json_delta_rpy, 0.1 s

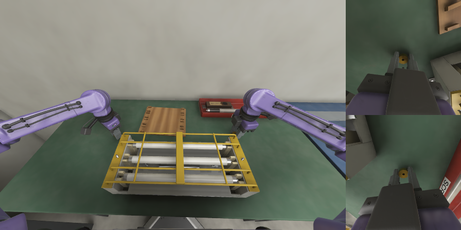R 461 -304 20, 0 0 -100, 99 12 0, 26. L 460 273 17, 0 1 -100, -61 -79 -1, 26. Base. Head 0 46. Camera 132 0 489, 70 0 -72, 0 -100 0

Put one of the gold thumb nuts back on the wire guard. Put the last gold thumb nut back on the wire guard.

{"right": {"position": {"x": -5.8, "y": 2.5, "z": 18.3}, "grip": 0.00}, "left": {"position": {"x": -4.9, "y": -3.4, "z": 16.3}, "rotation": {"roll": 0.0, "pitch": 0.0, "yaw": -1.6}, "grip": 0.00}}
